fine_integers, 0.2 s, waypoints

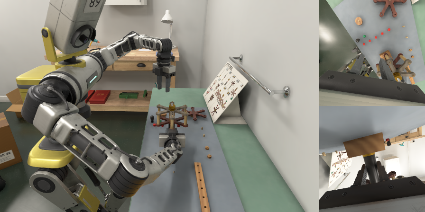R 411 116 844, 0 99 -14, -100 0 0, 29. L 370 250 1008, 0 0 -100, 74 -68 0, 44. Base. Camera 383 -717 1386, -3 90 -44, 100 3 0
41139,11582,84412,-13149,13155,11391,2876,36978,24969,100841,-28752,-12600,20,4412,0,0,0

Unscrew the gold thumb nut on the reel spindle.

41141,11581,84413,-13159,13141,11383,7,38055,21520,101141,-30897,-5540,11,4386,-1,4,3
